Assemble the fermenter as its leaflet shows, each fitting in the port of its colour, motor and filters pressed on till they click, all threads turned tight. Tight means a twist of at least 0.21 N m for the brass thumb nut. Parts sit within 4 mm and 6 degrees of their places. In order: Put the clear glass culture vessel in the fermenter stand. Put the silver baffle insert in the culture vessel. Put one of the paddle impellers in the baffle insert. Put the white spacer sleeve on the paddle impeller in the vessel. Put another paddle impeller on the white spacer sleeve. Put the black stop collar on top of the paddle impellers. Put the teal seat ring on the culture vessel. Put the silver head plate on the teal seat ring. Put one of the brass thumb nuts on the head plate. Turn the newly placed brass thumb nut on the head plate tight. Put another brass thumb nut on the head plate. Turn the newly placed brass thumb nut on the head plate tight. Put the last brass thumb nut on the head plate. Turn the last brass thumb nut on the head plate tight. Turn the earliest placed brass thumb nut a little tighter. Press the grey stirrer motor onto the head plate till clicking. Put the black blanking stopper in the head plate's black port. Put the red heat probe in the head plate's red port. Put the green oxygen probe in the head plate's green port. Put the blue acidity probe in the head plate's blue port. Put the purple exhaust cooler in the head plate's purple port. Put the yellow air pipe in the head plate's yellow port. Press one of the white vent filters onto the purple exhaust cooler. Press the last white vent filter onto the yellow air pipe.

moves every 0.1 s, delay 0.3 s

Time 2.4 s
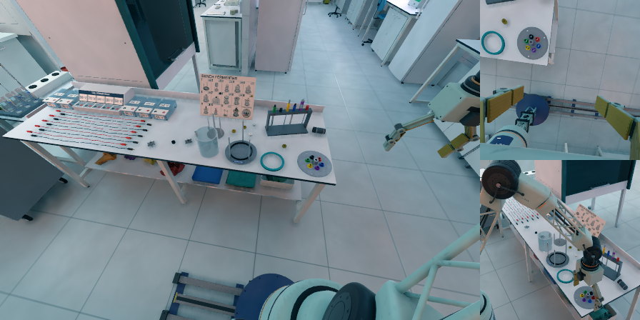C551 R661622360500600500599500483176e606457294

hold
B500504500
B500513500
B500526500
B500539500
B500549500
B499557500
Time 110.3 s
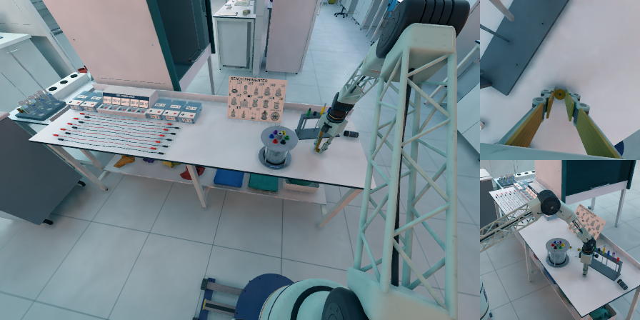C551 R629709446500600500556500417028e605533375

hold
hold
hold
R499500501
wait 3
R500494500
R499485500
R494471501500497500500
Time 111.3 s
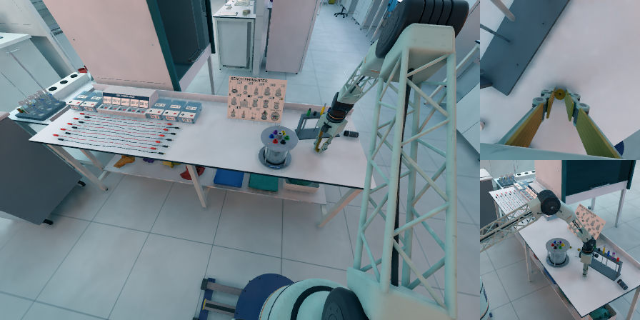C551 R629709446500600500556500417028e605534375

R487460502500493500500
R477454503499488500500
R468455504499484500500
R463459505498481500500
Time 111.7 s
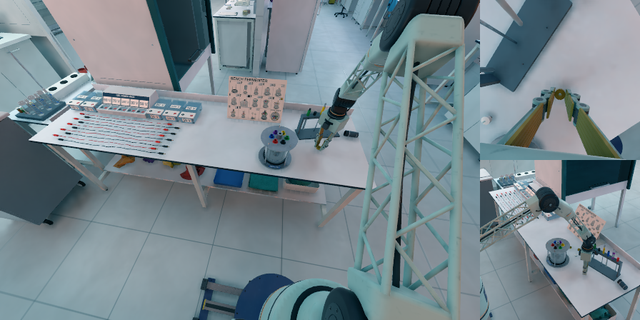C551 R627701446500600501558501419028e603529373

R461463505498480500500
R462466505499480501500
R462469505499480501500
R462471505499480501500
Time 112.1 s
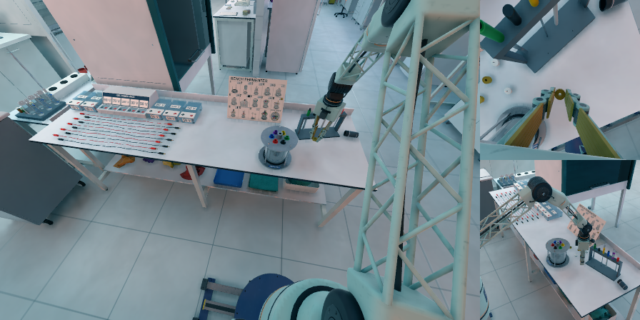C551 R614683448501600501576500435028e594515368

R461472506499481501500
R461473506499481501500
R462474505499480501500
R462476505500480501500
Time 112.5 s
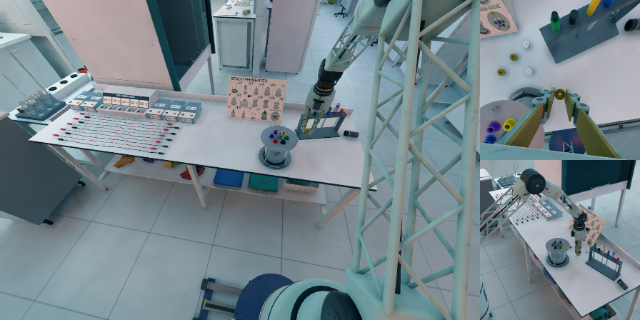C551 R598670450501600501591499459028e583506365

R462477505500480501500
R462478505499481501500
R462482505499481501500
R463487505499481501500
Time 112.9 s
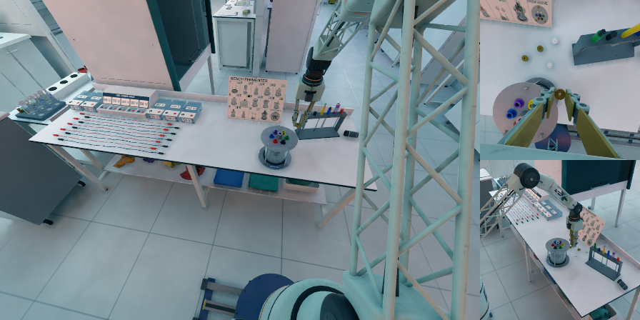C551 R582660451501600501599499487028e572500362

R464493505500482501500
R471506504500486501500
R479517503500490501500
R490520502500494501500
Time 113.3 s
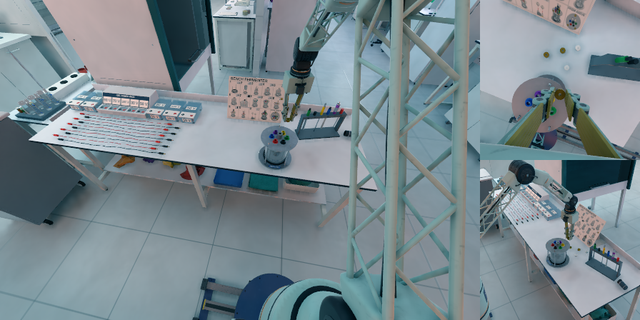C551 R566653454501600500599499515028e563496360

R497516500
R500509500501500501500
R500503500
hold
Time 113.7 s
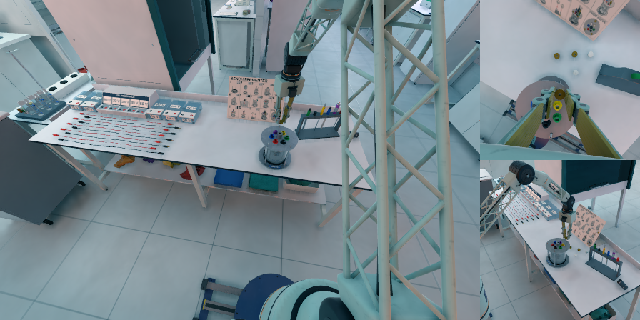C551 R559659454501600499596500528028e558500363

hold
hold
R500502500
R500504501
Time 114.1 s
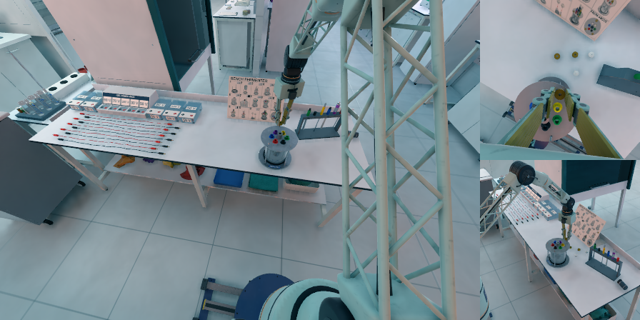C551 R559660454500600500596500527028e558500363

R500505501
R500504500
R500504500
R500505500
R500505500
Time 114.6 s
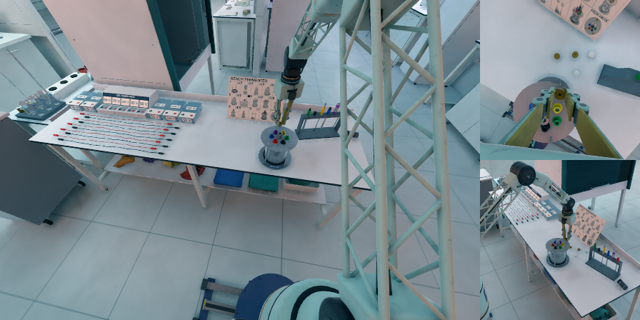C551 R559662455500600500596500527028e558501364

R500504500
R500504500
R500505500
hold
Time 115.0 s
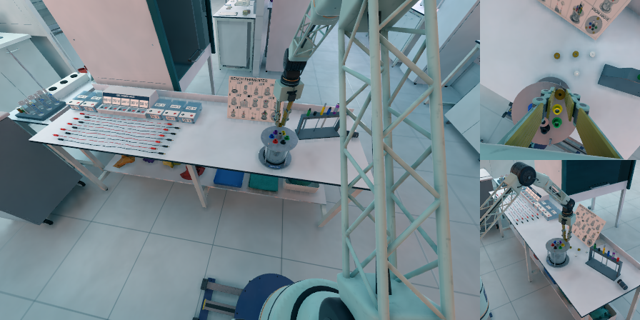C551 R559664454500600500596500527028e558502365

hold
R500501500500517500500
R500501500500534500500
R500501500500542500500
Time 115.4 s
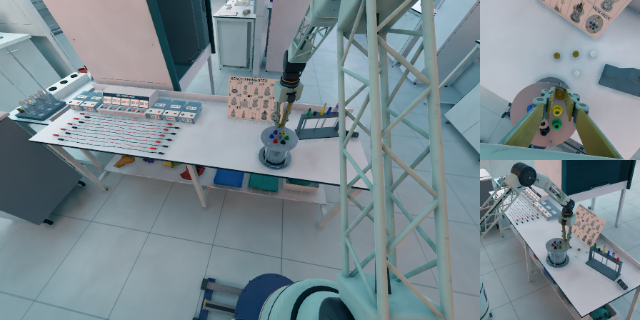C551 R559665455500600500596500527027e558503365

R500501500500543500500
R500501500500543500500
R500501500500542500500
R499501500500542500500
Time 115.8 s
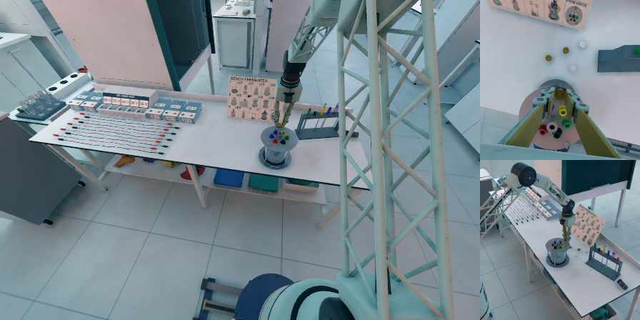C551 R559665455500600500599500489027e558503365

R499501500500542500500
R499501501500542500500
R499501501500542500500
R499501501500542500500
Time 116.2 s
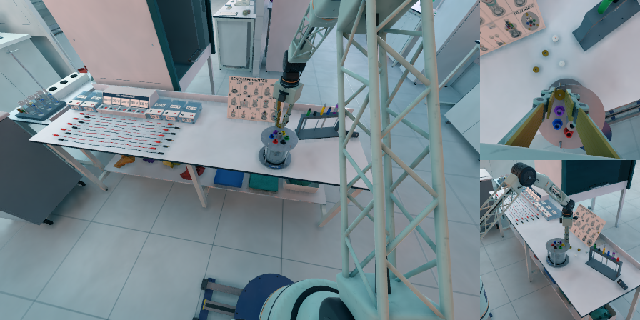C551 R559665455500600500574500433027e558503365

R499501501500542500500
R499501501500542500500
R499501501500543500500
R498501502500543500500
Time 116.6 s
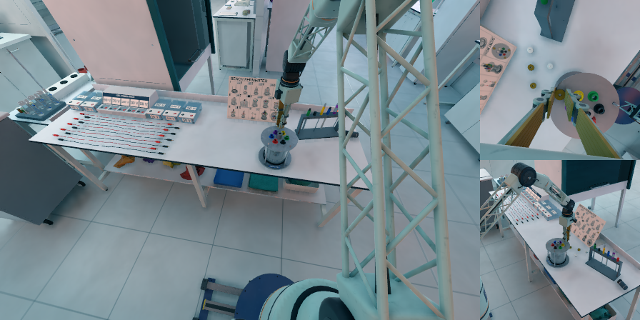C551 R559665454500600500521500402027e558503365

R498501502501542500500
R499501502501542500500
R499501502501542501500
R499501502501542501500
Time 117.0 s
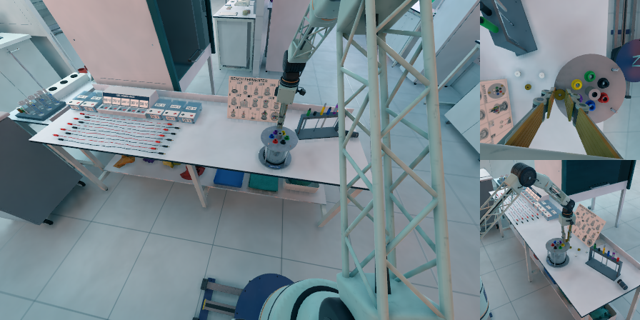C551 R559665454501600499460500408027e558504366

R499501502501542500500
R499501503501537500500
R499501503501522500500
hold
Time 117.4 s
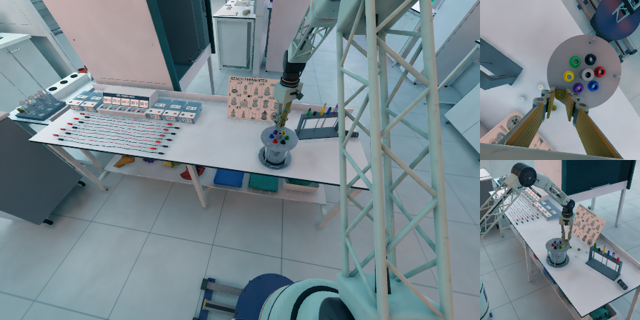C551 R559665454500600499415500448027e558504366

hold
R499500503501482500511
R499499503501465500500
R499499503501456501500
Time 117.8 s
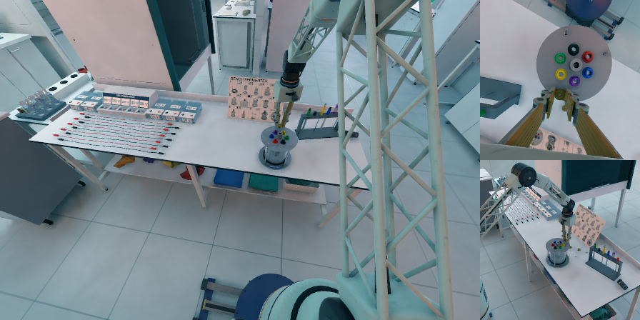C551 R559665454500600499402500481027e558504366

R500498501500456501500
R501498500500456500500
R500498500501457500500
R500498499501457500500
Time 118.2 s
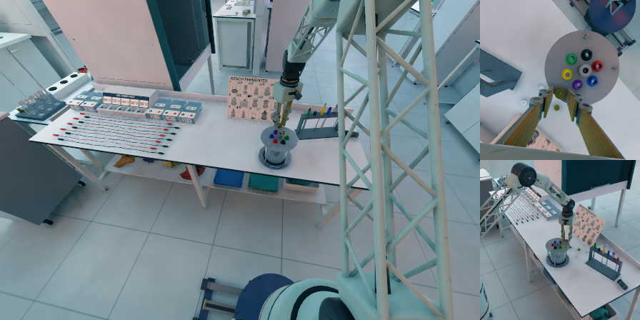C551 R559665455500600499417500444038e558504366

R500498500500457500500
R500499500500457500500
R500500500500458500500
R500500500500458500500
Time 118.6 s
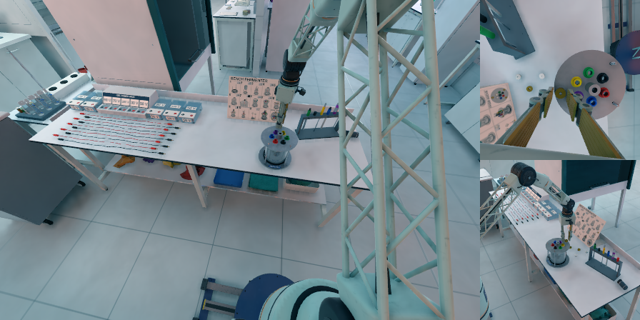C551 R559664455500600500466500406038e558503365

R500500500500457500500
R500501500500457500500
R500500500500458500500
R500500500500458500500
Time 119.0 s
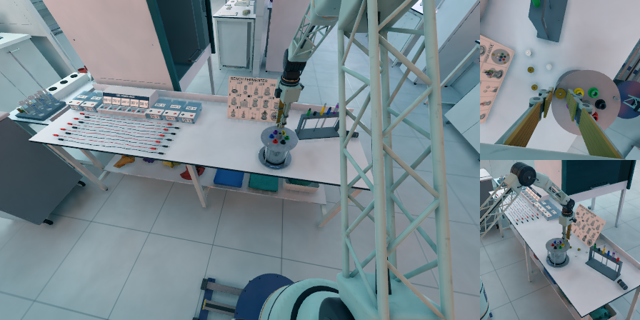C551 R559664455500600500528500404038e558503365

R500500500500458500500
R500500500500458500500
R500500500500459500500
R500500500500459499500
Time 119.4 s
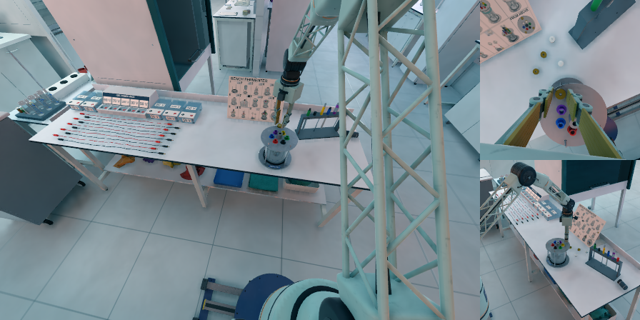C551 R559664455500600500579500438038e558503365

R500500500500459499500
R500500500500459500500
R500500500500459500500
R500500500500459500500
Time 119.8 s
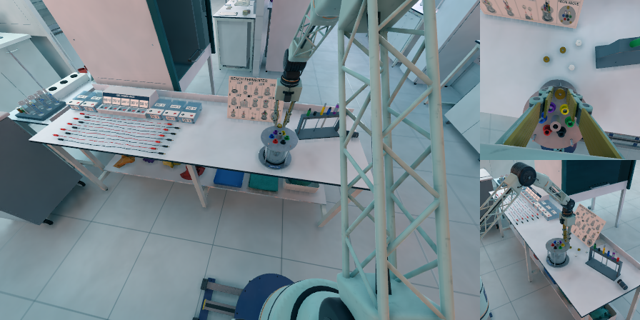C551 R559664455500600500600500494038e558503365

R500500500500459500500
R500500500500459500500
R500500500500459500500
R500500500500459500500
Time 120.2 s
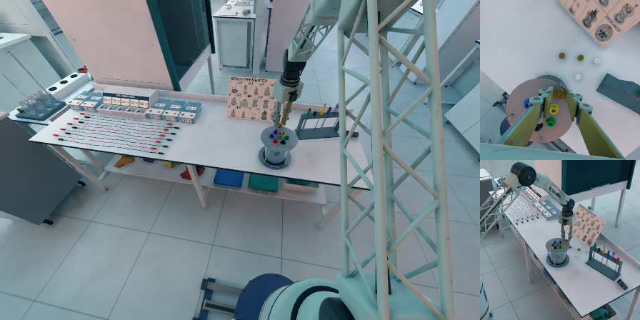C551 R559664455500600500585500552038e558502365

R500500500500459500500
R500500500500460500500
R500500500500460500500
R500501500500459500500
